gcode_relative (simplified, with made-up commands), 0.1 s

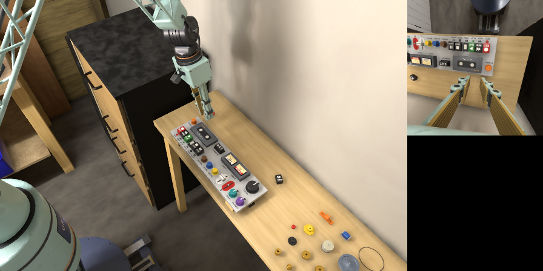R 764 53 105, 13 -18 -97, 3 98 -18, 32. Base. Camera 331 -625 947, 33 54 -78, 84 -55 -2

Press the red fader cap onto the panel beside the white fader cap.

G91 G1 X3.8 Y4.8 Z-0.3 A0.5 B-1.9 C-6.2 S32.0
